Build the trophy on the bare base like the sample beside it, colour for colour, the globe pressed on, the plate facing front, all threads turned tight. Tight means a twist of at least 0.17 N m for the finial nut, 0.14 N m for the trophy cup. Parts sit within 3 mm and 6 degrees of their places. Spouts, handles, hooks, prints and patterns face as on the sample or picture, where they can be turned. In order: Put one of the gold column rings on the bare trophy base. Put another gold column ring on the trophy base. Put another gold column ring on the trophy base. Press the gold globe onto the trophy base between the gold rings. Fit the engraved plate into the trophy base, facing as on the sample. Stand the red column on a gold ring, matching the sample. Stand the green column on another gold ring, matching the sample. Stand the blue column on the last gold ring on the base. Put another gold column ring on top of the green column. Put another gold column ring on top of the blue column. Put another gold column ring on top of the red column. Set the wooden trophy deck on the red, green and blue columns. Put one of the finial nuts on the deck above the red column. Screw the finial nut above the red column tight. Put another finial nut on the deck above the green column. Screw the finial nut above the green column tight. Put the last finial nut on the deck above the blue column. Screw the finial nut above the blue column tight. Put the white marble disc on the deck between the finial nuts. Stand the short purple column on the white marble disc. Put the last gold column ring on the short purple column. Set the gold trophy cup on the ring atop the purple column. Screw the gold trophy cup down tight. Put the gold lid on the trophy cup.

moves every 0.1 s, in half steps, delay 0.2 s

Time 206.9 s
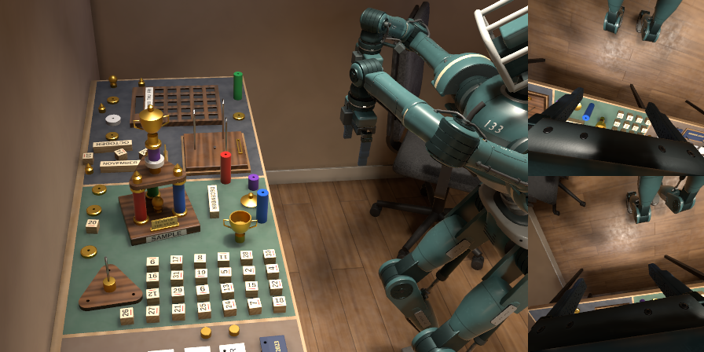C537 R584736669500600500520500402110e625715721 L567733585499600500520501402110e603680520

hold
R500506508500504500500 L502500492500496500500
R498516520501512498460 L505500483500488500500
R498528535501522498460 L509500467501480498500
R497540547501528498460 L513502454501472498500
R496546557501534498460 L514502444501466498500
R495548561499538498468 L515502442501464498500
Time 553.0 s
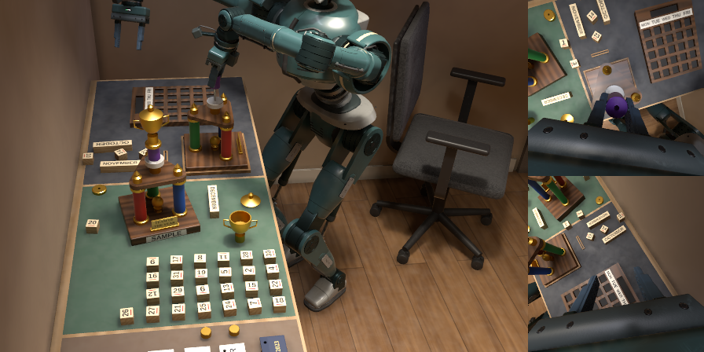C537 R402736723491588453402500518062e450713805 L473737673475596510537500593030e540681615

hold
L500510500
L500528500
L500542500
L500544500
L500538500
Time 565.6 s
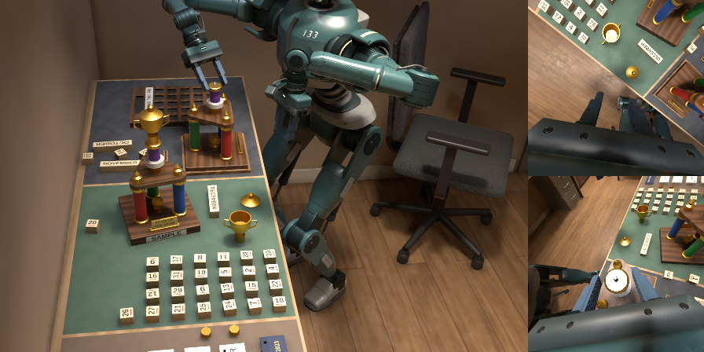C537 R475739672543571444421500439055e435714774 L524736606488599492445500583044e603693597

R484470518 L481526480501512496530
R473460528500502500500 L470542466503520497500
R463458535502506501500 L461552456504524495500
R444472544504514501500 L455562448504528495500
R427490552507522504500 L451566446502530494500e446506493
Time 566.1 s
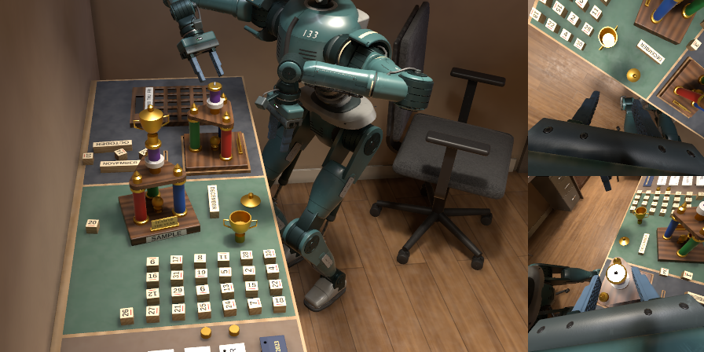C537 R469731678541571443419500441055e437712780 L517746598491599496458500591071e597695595

R415502557509528505500 L451566446502532494500e441510494
R413506558511532505500 L451562445502532494500
R408508559511532505500 L453562445502530494500
R410510560511532505500 L454560449500528494500
R410510560512532503500 L459556455500526494500
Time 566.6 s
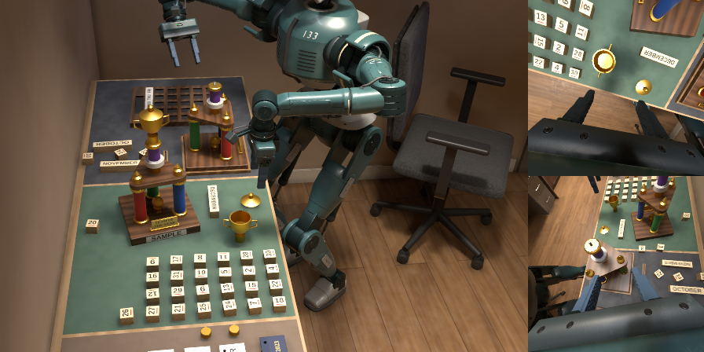C537 R448731692524577441407500462055e443712795 L505762585496600500483499598074e581700593

R410508560512532503500 L465550461499522496500
R410508560512532503500 L477542473499514498500
R412508562512532503500 L486532484498508499500
R410508562512532501500 L492520491500504500500
R412508560510532501500 L497510497500502500500
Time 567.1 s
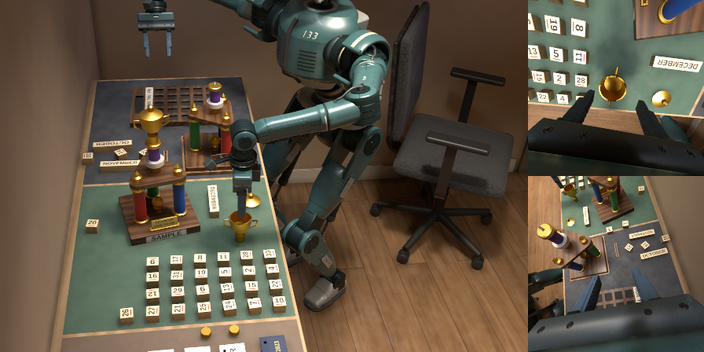C537 R422734710503584445400500494055e449713803 L497775576500600500500500600074e569706593

R420508556510530501500 L498504499
R431506551510526501500
R448504535506518500500e502492499 L500500500
R467504522504510499500
R485500510502506501500
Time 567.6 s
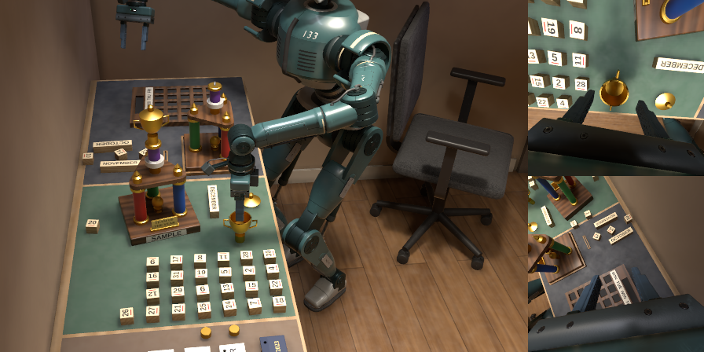C537 R404735722493587452401501516055e450713805 L497776575500600500500500600074e568706593

hold
R500500500
hold
L500502500
L501514496500498500500
L502528494500496500500
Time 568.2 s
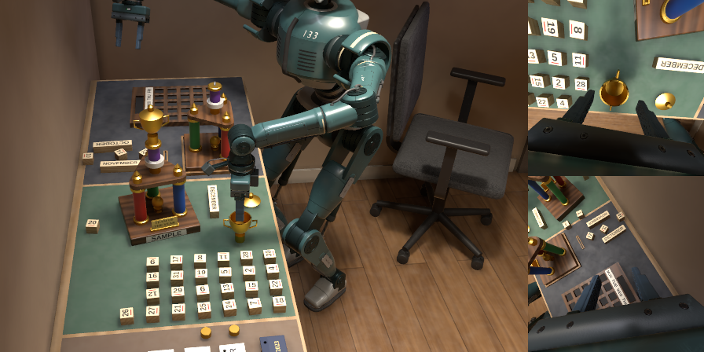C537 R402735724491588453402500518055e450712805 L497776575500600500500500600074e568706593

L501536496
L501538498
L499532498
L500522500
L500510500
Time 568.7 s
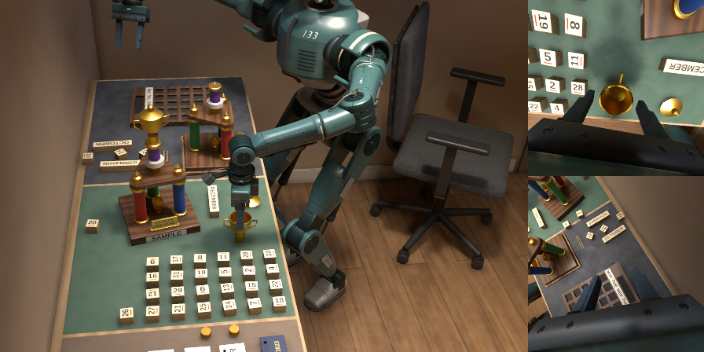C537 R402735724491588453402500518055e450712805 L497785574500600500499500600074e567710593

hold
L500500500
L500500500500500500460
L500500500500500500460
L500500500500500500460
L500500500500500500460
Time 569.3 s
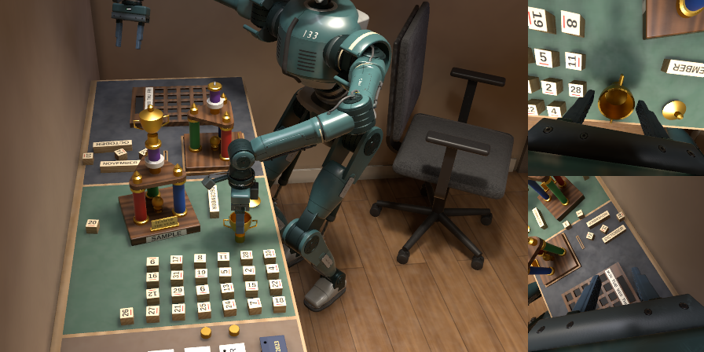C537 R402735724491588453402500518055e450712805 L497786574500600500499500600063e567711593

L500500500500500500490
L500500500500500500490
L500500500500500500490
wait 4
L500480500
L499456502500498500500
L497436512499494502500
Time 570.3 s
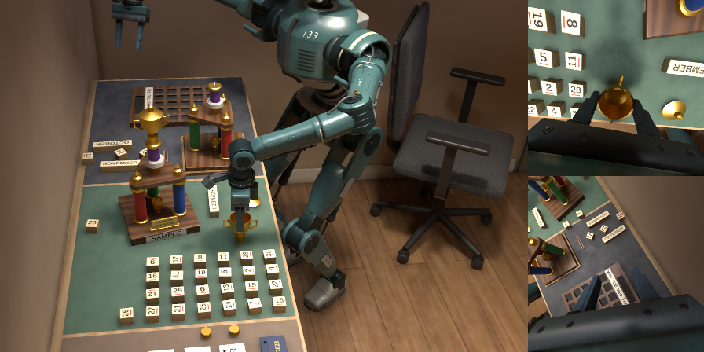C537 R402735723491588453402500518055e450712805 L497784574500600500499500600057e567710593

L494430527500488500500e505460504
L488426549500476500500
R500500500 L483426568501468498500
L482426578502464499500
L481426580500462500500
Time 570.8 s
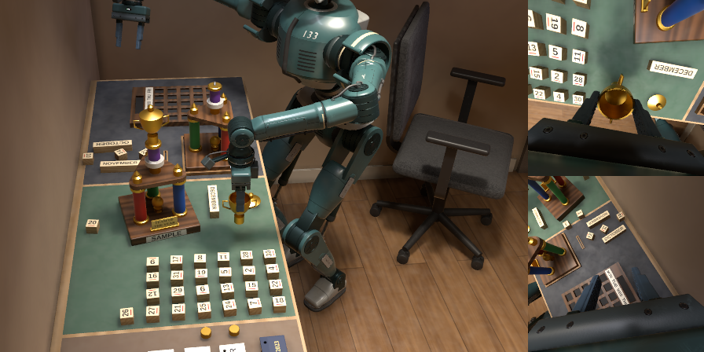C537 R402735724491588453402500518055e450712805 L496768582500600500485500599057e568701594

L481428580500460500500
L481430582500462500500
L481432582502462501500
L481434582500462500500e474452526
L481436582500462500500
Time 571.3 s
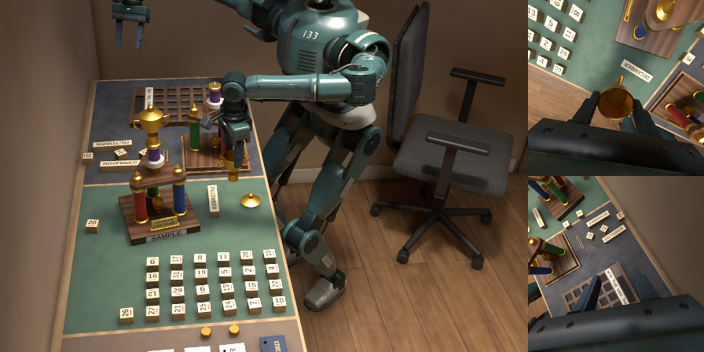C537 R402735723491588453402500518055e450712805 L490749603500600500453500588057e564690598

L480438584500462500500
L480440584502462501500
L482442584501462498500
L480444584500462500500
L480446584500462500500
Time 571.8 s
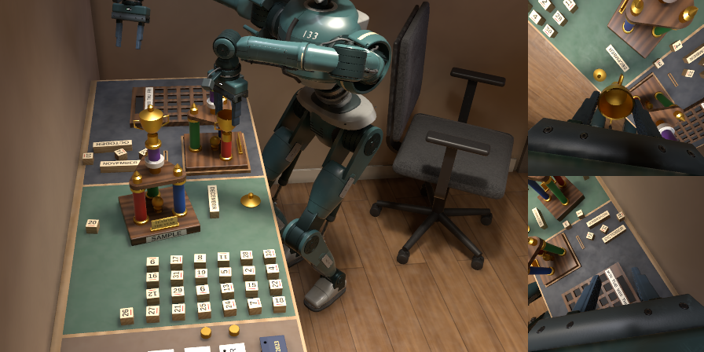C537 R402735723491588453402500518055e450712805 L485732625499600500425499567057e556678607

L481452580500462500500
L482458578500462500500e471460550
L482466576502462501500e473464551
L483470574502462501500
L485476568500462500500
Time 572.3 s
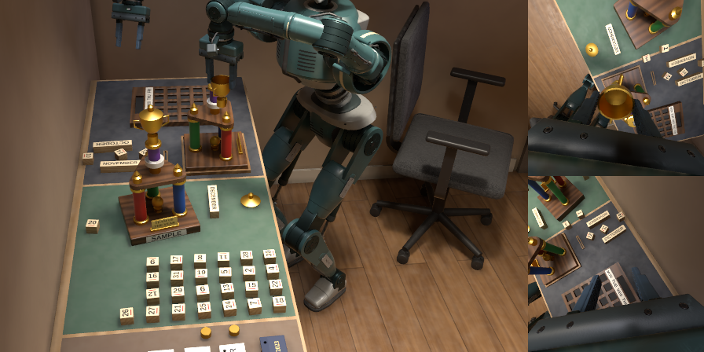C537 R402735723491588453402500518055e450712805 L480719647500600500407500537057e548668620

L483482566500462500500
L483488566500462500500
L486492565500464500500
L487492561500464500500
L487494554500466500500
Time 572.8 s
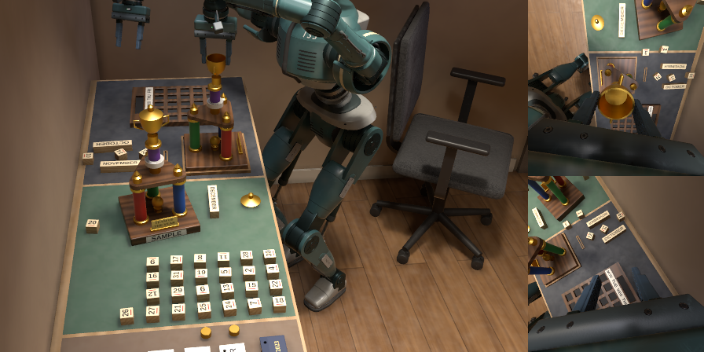C537 R402735723491588453402500518055e450713805 L475714666500600500400500502057e541662633

L488496549500470500500
L491498539500476500500
L494504529502484501500
L495510517501490502500
L498510508500494500500
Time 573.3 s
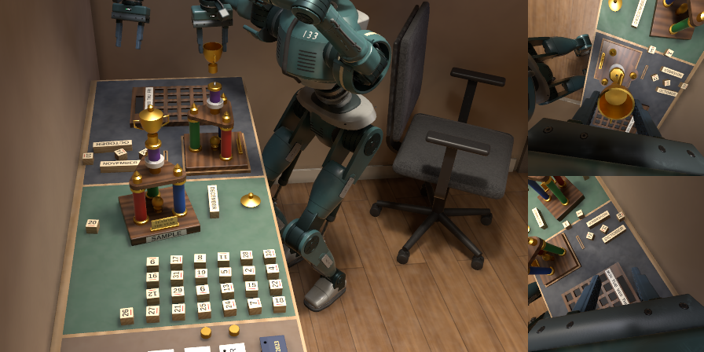C537 R402735724491588453402500518055e450713805 L472713679500600500403500474057e537660642

L499506504
hold
hold
hold
L500500500
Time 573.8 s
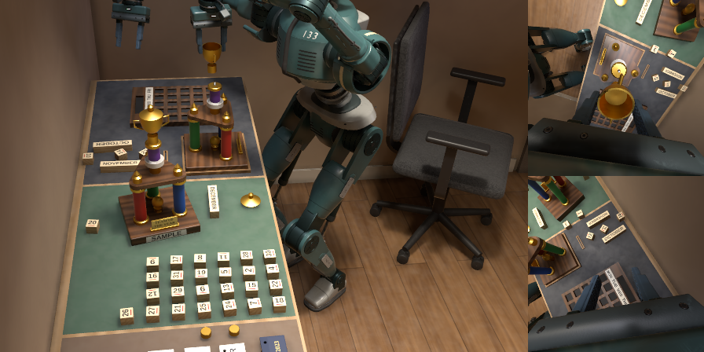C537 R402735723491588453402500518055e450713805 L472715681500600500404500472057e536660643

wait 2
L502502492
L506504485
L509504477
L507504475501500502500
L507504475
L507506477500502500500
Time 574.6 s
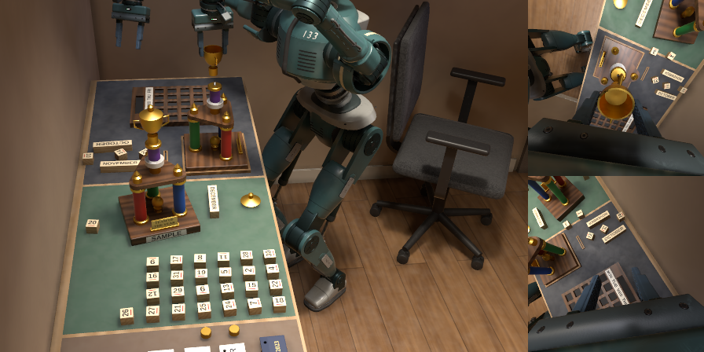C537 R402735724491588453402500518055e450713805 L473716677499600501404499472057e538660639

L505504483
L503504488
L502506494
L501510498
L500514500
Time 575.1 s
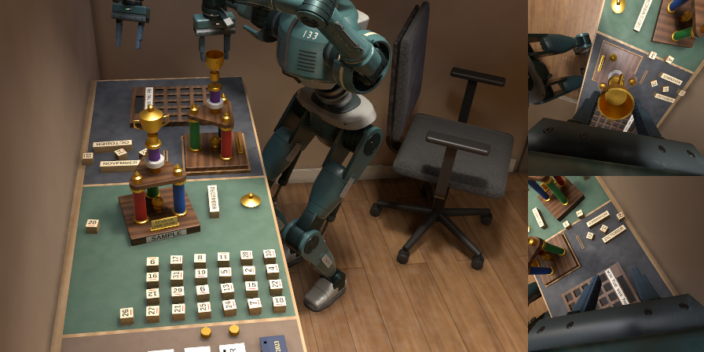C537 R402735723491588453402500518055e450713805 L474717673499600501404499473057e540661636

L500514500
L500510500
hold
hold
hold
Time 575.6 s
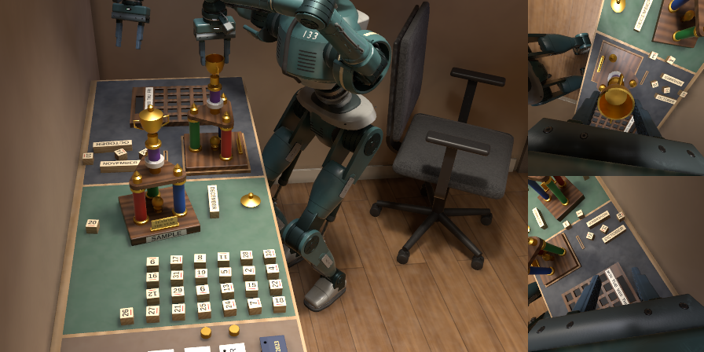C537 R402735723491588453402500518055e450713805 L474720672499600501404499473057e540661635

L500502500500500500507
L500508500
L500510500
hold
L500506500500520500500
L502506501500558500500
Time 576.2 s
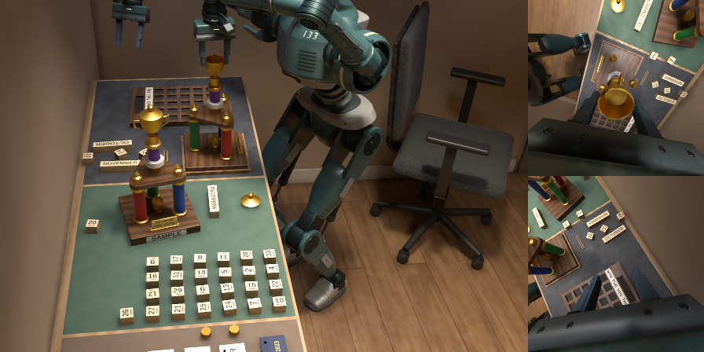C537 R403735723491588453402500518055e450712805 L474721672499600501404499473058e539661635

L502504501500586500500
L502502501501594502500
L502502501501594502500
L502502501499594502500
L502502501499596502500
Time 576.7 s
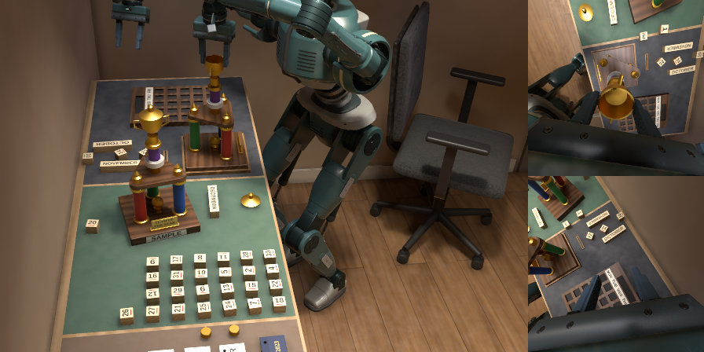C537 R402735724491588453402500518055e450713805 L474721672499600501409499541058e537667630

L502502501500596500500
L502502501500596500500
L502502501502596501500
L502500501500596500500
L502502501500596500500
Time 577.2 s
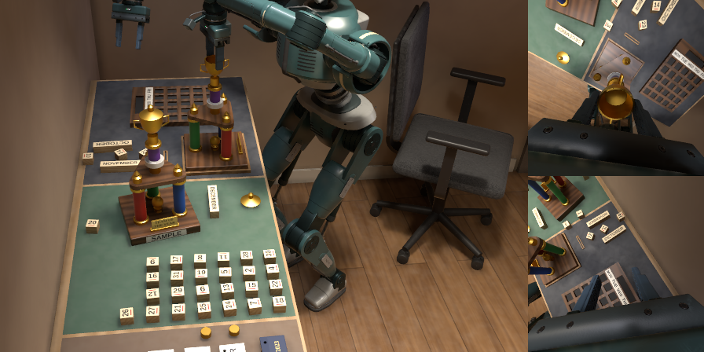C537 R402735724491588453402500518055e450713805 L474721672499600501480499598058e534674627

L502502501502596501500
L502502501500594500500
L502502501499596502500
L502502501500594500500
L502502501500594500500
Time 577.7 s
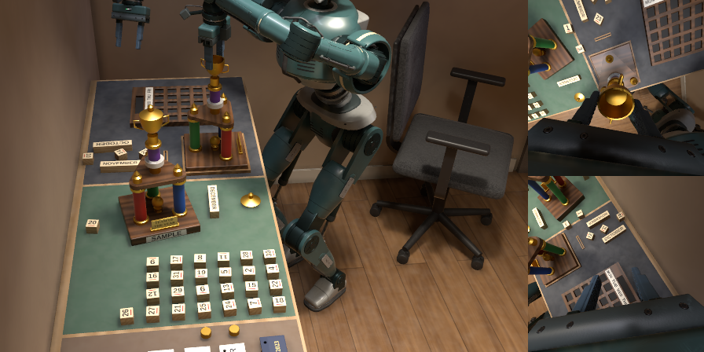C537 R402735723491588453402500518055e450712805 L474721672499600501562500579058e531680624

L502502501499596502500
L502502501499588502500
L502502501499552502500
L500502500500518500500
hold
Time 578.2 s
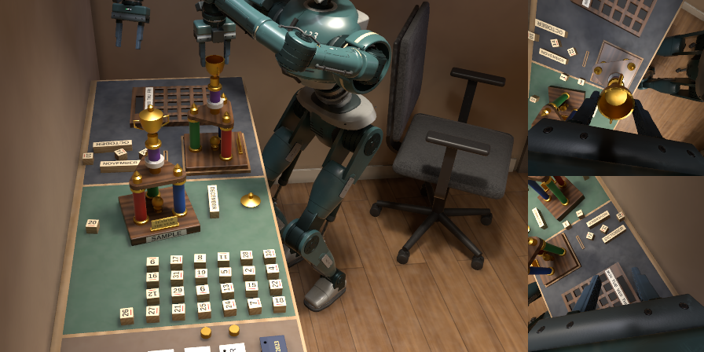C537 R402735723491588453402500518055e450713805 L474721672499600501597501524058e529685623

hold
L502502501500500500510
Le504490501
L500500500
hold
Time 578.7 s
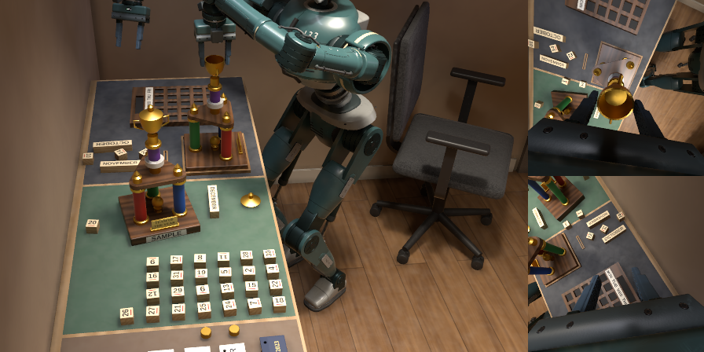C537 R402735723491588453402500518055e450712805 L474721672499600501597500524068e529685623

L500496500500496500500e503490503
L500484500500484500500e508474509
L500472500500462500500e511468512
L500480500500430500500e512470510
L500494500500404500500
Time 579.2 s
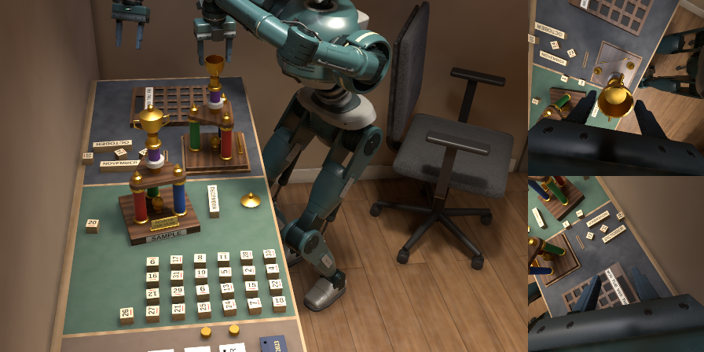C537 R402735723491588453402500518055e450712805 L474718672499600501593501537068e531680625

L500500500501390498500
L500500500501388498500
L500500500500388500500
L500500500500388500500
L500500500501388498500
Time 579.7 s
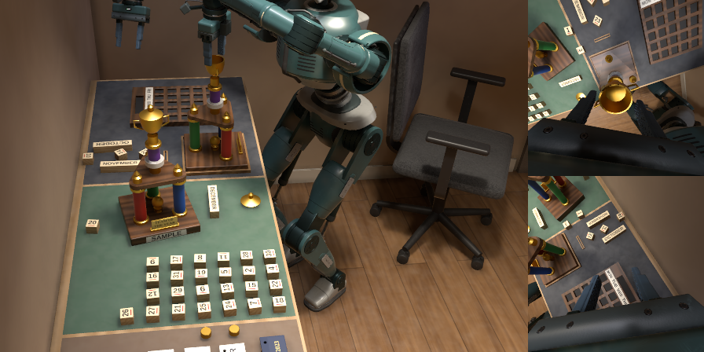C537 R402735723491588453402500518055e450712805 L474717672498600501513499599068e534673627

L500500500501386498500e516468517
L500500500501388498500
L500500500500388500500
L498500499500386500500
L501500498500388500500
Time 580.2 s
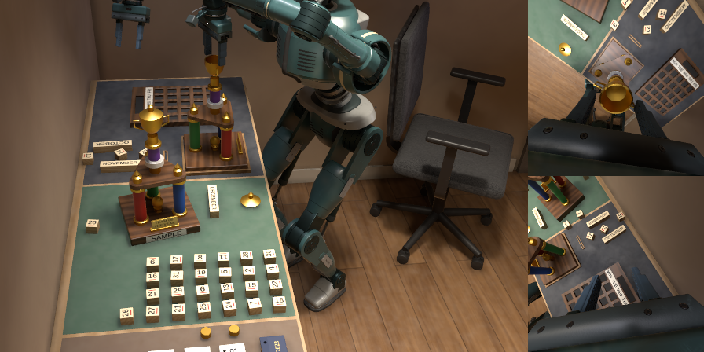C537 R402735723491588453402500518055e450712805 L474717672499600501427499569068e537666631

L501500498501388498500
L500504500501394498500e515472527
L500516500500420500500
L500526500500452500500
L500520500500478500500
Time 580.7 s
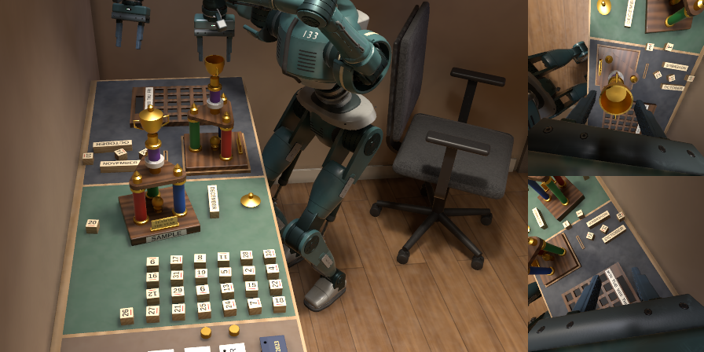C537 R402735724491588453402500518055e450712805 L474719672499600501402499482068e541659637

hold
hold
L500500500500500500497
hold
hold
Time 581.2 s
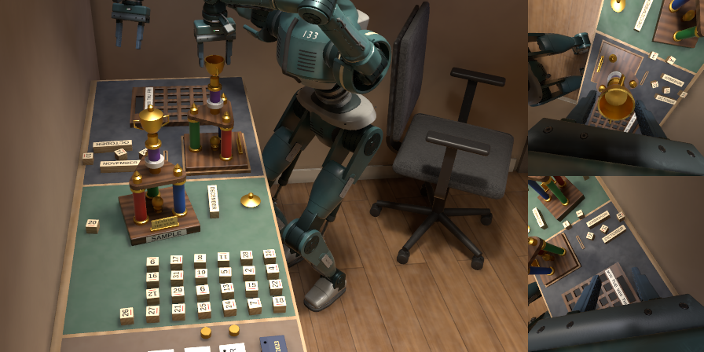C537 R402735723491588453402500518055e450712805 L474721672499600501404499472065e541659638

L500500500500500500497
hold
L500500500500500500497
hold
L500500500500500500497
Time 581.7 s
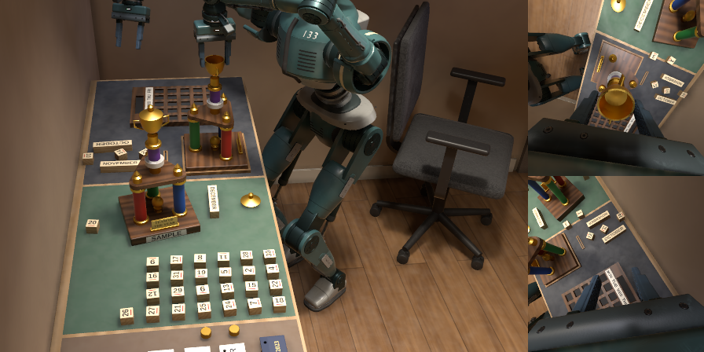C537 R402735723491588453402500518055e450712805 L474721672499600501404499472059e541659638

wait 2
L500500500500510500500
L500500500500550500500
L500500500500588500500
L500500500500604500500
L502500501500608500500
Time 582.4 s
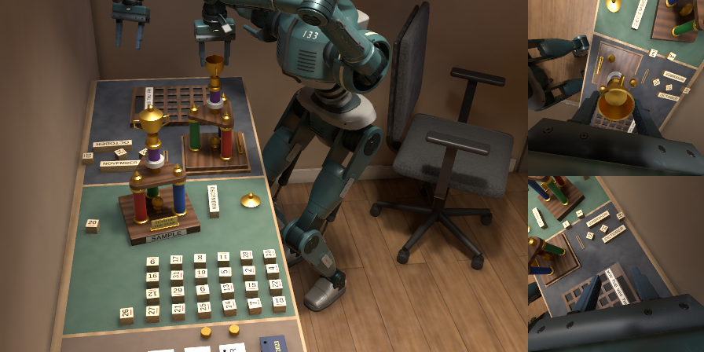C537 R402735723491588453402500518055e450712805 L474721672499600501400499505058e539662635

L502500501499608502500
L502500501501608502500
L502500501502608501500e488526482
L502500501500610500500
L502500501499608502500
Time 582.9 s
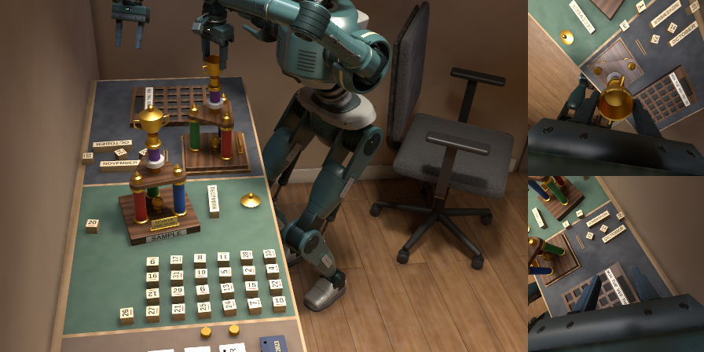C537 R402735724491588453402500518055e450712805 L474721672499600501441499581058e536669629

L502500501499608502500
L502500501500610500500
L502500501500608500500
L502500501500606500500
L502498501500606500500e491520493
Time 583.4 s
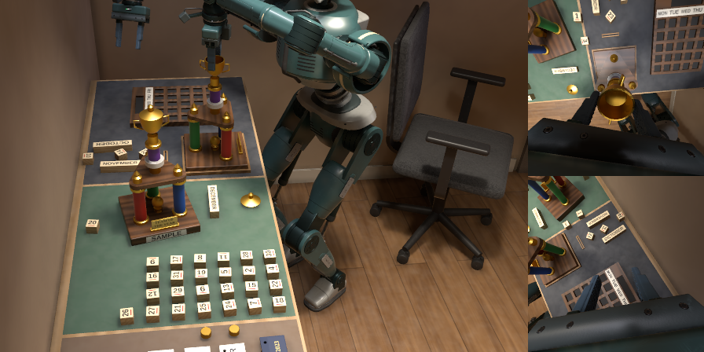C537 R402735724491588453402500518055e450712805 L474721672499600501546500589058e532677625

L502498501499608502500
L502498501499598502500
L500498500500560500500
L500500500500522500500
hold
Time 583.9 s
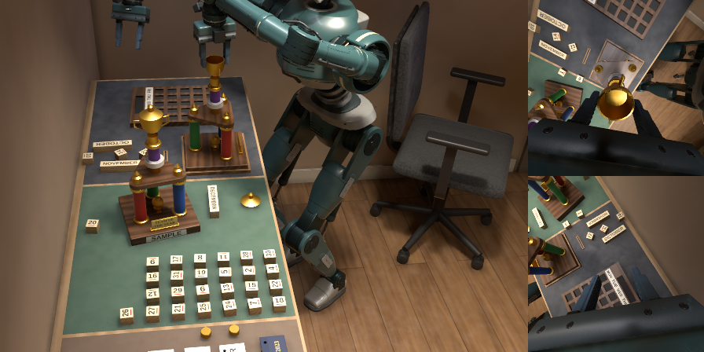C537 R402735723491588453402500518055e450712805 L474721672499600501596501527058e530682624

hold
L502500501500500500509
hold
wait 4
L500498500
hold
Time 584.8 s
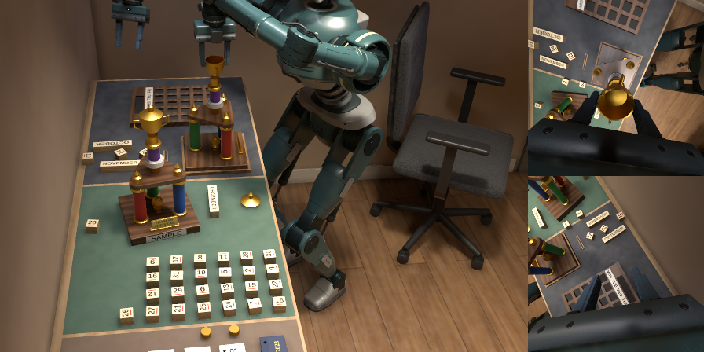C537 R402735723491588453402500518055e450712805 L474721672499600501597501523066e530683624

L500496500500496500500
L500484500500482500500
L500474500500462500500
L500480500500430500500
L500494500501402498500
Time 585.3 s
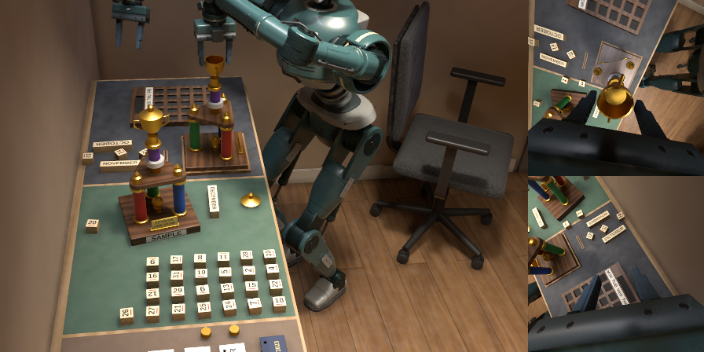C537 R402735723491588453402500518055e450712805 L474719672499600501595501532067e530680625

L500500500501390498500e516470509
L500500500501386498500
L500500500500386500500
L501500498500388500500
L501500498501388498500
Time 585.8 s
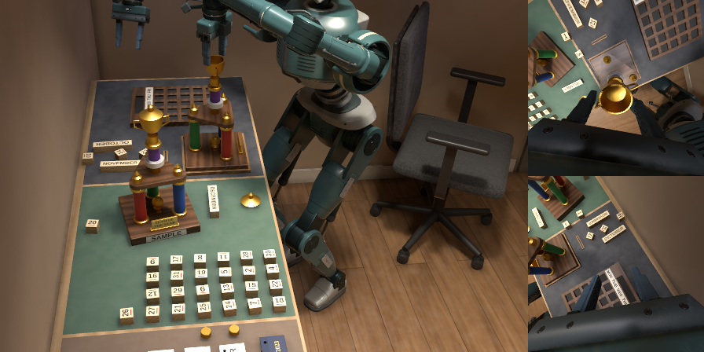C537 R402735724491588453402500518055e450712805 L474717672499600501532499595067e534673627

L500500500501388498500
L500500500500388500500
L500500500500388500500e517466521
L500500500501388498500
L500500500501388498500
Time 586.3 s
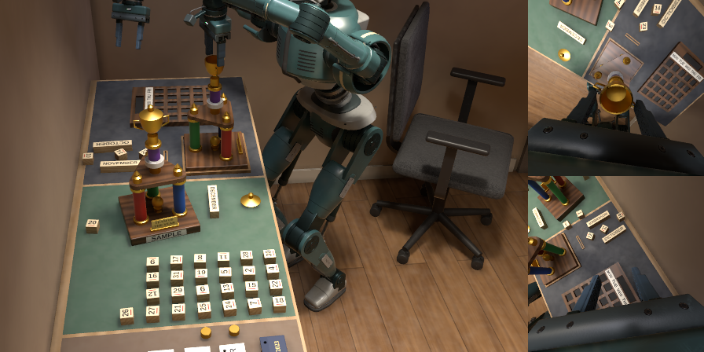C537 R402735723491588453402500518055e450712805 L474717672499600501428498569067e538666631

L500500500500386500500
L500502500500394500500
L500516500501422498500
L500528500501452498500
L500522500500476500500
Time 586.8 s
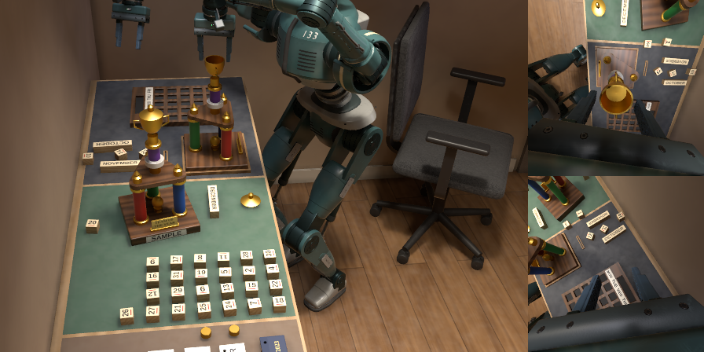C537 R402735723491588453402500518055e450712805 L474718672499600501401499488067e541659637

hold
hold
L500500500500502500497
hold
L500500500500500500497
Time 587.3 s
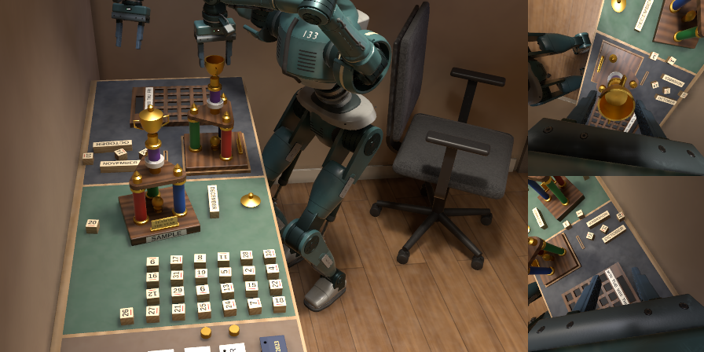C537 R402735723491588453402500518055e450712805 L474721672499600501404499472067e541659637

L500498500500500500497
L500500500500500500497
L500500500500500500497
L500500500500500500497
L500500500500500500497
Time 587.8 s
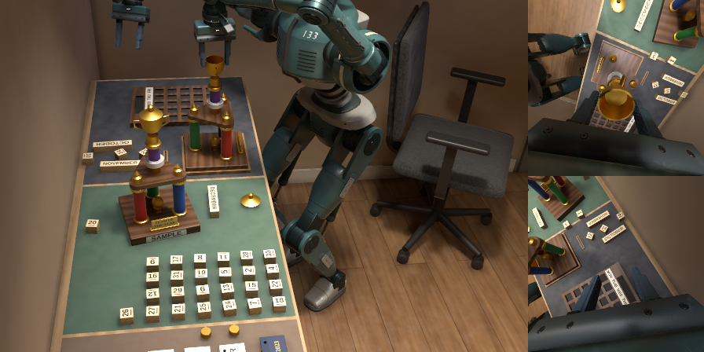C537 R402735723491588453402500518055e450712805 L474721672499600501404499473058e541659637

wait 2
L500500500500510500500
L500500500500548500500
L500500500500586500500
L500500500500604500500e490524476
L502500501499608502500
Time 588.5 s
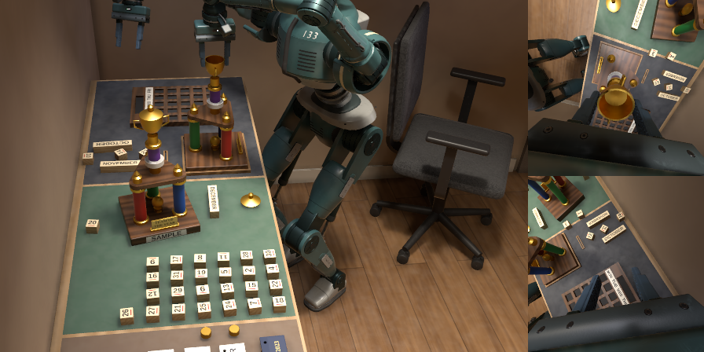C537 R402735723491588453402500518055e450712805 L474721672499600501400499496058e539662635

L502500501499608502500
L502500501500610500500
L502500501502610501500
L502500501502610501500
L502500501499608502500
